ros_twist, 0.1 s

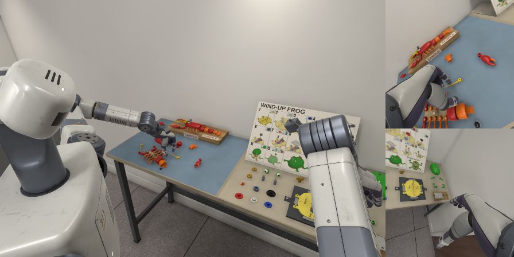R 632 -128 289, 0 0 -100, 100 0 0, 96, tips 15 -12 123, 21 106 124, 4 106 125, -13 107 122, -28 104 102. L 365 546 52, 0 -10 -99, -80 -60 6, 23, tips 15 -20 125, 15 -74 125, 7 -43 74, -10 -41 66, -21 -39 60. Base. Camera 228 -386 685, 24 85 -48, 96 -29 -3

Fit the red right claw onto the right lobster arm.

right_twist: {linear: {x: 0.000, y: 0.000, z: 0.000}, angular: {x: 0.00, y: 0.00, z: 0.00}}
right_gripper: {position: 0.096}
right_thumb: {thumb_x: 0.000, thumb_y: 0.000, thumb_z: 0.000}
right_index: {index_x: 0.000, index_y: 0.000, index_z: 0.000}
right_middle: {middle_x: 0.000, middle_y: 0.000, middle_z: 0.000}
right_ring: {ring_x: 0.000, ring_y: 0.000, ring_z: 0.000}
right_little: {little_x: 0.000, little_y: 0.000, little_z: 0.000}
left_twist: {linear: {x: 0.110, y: -0.089, z: 0.007}, angular: {x: 0.03, y: 0.00, z: 1.49}}
left_gripper: {position: 0.024}
left_thumb: {thumb_x: 0.000, thumb_y: 0.000, thumb_z: 0.000}
left_index: {index_x: 0.000, index_y: 0.000, index_z: 0.000}
left_middle: {middle_x: 0.000, middle_y: 0.000, middle_z: 0.000}
left_ring: {ring_x: 0.000, ring_y: 0.000, ring_z: 0.000}
left_little: {little_x: 0.000, little_y: 0.000, little_z: 0.000}
cmd_vel: {linear: {x: 0.000, y: 0.000}, angular: {z: 0.00}}
